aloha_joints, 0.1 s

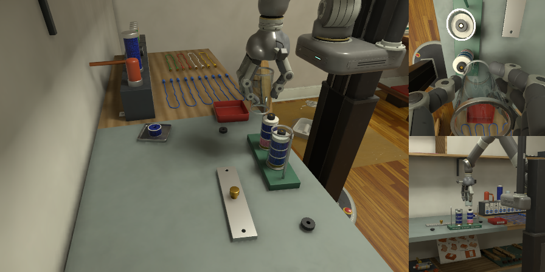R joints -76 28 -50 114 12 59 2, 456 265 226, 0 0 -100, 99 -12 0, 54, tips 0 -37 175, 30 28 177, 0 40 179, -30 29 177. Torso joints 869. Base. Camera 781 907 548, -19 -81 -56, -97 23 -1
[-1.318, 0.484, -0.877, 1.993, 0.201, 1.038, 0.028, 0.35, 0.000, -0.037, 0.175, 0.030, 0.028, 0.177, 0.000, 0.040, 0.179, -0.030, 0.029, 0.177, 0.869, 0.000, 0.000, 0.000]

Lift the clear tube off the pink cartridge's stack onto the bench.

[-1.159, 0.608, -0.793, 1.898, 0.288, 1.021, -0.069, 0.25, 0.000, -0.028, 0.173, 0.030, 0.027, 0.176, 0.000, 0.027, 0.177, -0.030, 0.028, 0.176, 0.869, 0.000, 0.000, 0.000]
